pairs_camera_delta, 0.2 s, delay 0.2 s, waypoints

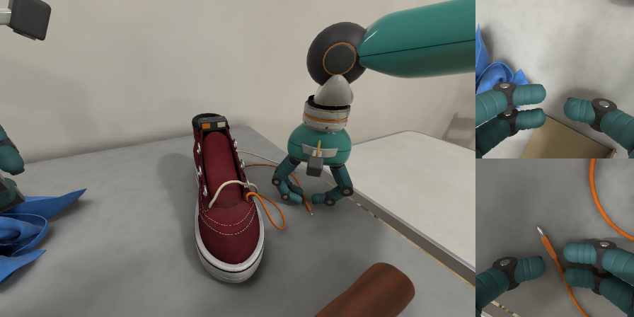R 123 76 378, 0 86 51, -94 -17 29, 14, tips 0 -16 129, 12 15 131, -12 15 131. L -194 24 175, -5 77 64, 75 45 -48, 14, tips 0 16 129, 12 -15 130, -12 -15 131. Base. Head -12 30. Camera 1061, 0 -86 -50

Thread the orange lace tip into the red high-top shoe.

R: position x=+0 y=+5 z=+3 rotation rx=-0.3 ry=-0.8 rz=-0.3 grip=+1 thumb thumb_x=+0 thumb_y=+0 thumb_z=+0 index index_x=+0 index_y=+0 index_z=+0 middle middle_x=+0 middle_y=+0 middle_z=+0 | L: position x=+0 y=+0 z=+0 rotation rx=-0.3 ry=+0.6 rz=+0.5 grip=+1 thumb thumb_x=+0 thumb_y=+0 thumb_z=+0 index index_x=+0 index_y=+0 index_z=+0 middle middle_x=+0 middle_y=+0 middle_z=+0 | base forward=+0 left=+0 turn_left=+0.0
